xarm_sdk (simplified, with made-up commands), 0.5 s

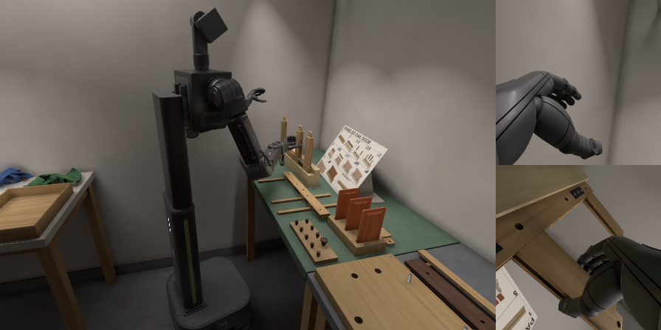R 570 -35 179, 97 -23 5, 24 97 -5, 43, tips 12 10 104, 17 66 105, 3 65 105, -10 67 103, -24 62 92. L 500 220 415, 95 -29 -12, -29 -66 -69, 62, tips 13 -2 104, 18 -77 105, 3 -77 106, -11 -78 102, -23 -78 91. Base. Camera -327 -1109 640, 44 81 -39, 88 -47 0
right.set_servo_cartesian([570.3, -34.5, 178.8, -43.7, 86.0, -57.3])
right.set_gripper_position(449)
right.move_thumb(12.0, 10.5, 104.4)
right.move_index(17.0, 66.0, 105.2)
right.move_middle(3.0, 65.4, 105.4)
right.move_ring(-10.3, 67.3, 102.6)
right.move_little(-23.8, 62.3, 91.6)
left.set_servo_cartesian([499.9, 220.4, 414.7, -99.6, -45.6, -100.2])
left.set_gripper_position(655)
left.move_thumb(12.7, -2.1, 104.4)
left.move_index(17.8, -76.6, 105.3)
left.move_middle(3.3, -77.0, 105.5)
left.move_ring(-10.6, -77.5, 102.3)
left.move_little(-22.8, -77.6, 90.8)
base.move(0.0, 0.0, 0.0)

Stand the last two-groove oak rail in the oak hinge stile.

right.set_servo_cartesian([553.7, -30.7, 179.2, -44.0, 86.0, -57.7])
right.set_gripper_position(665)
right.move_thumb(12.5, 1.4, 104.4)
right.move_index(17.0, 76.6, 105.3)
right.move_middle(3.0, 76.4, 105.5)
right.move_ring(-10.4, 77.0, 101.7)
right.move_little(-23.8, 78.3, 90.6)
left.set_servo_cartesian([499.5, 220.6, 414.8, -99.7, -45.5, -100.1])
left.move_thumb(12.7, -2.3, 104.4)
left.move_index(17.9, -77.3, 105.3)
left.move_middle(3.4, -77.4, 105.5)
left.move_ring(-10.6, -77.8, 102.2)
left.move_little(-23.0, -78.7, 90.8)
base.move(0.2, -0.2, 0.0)
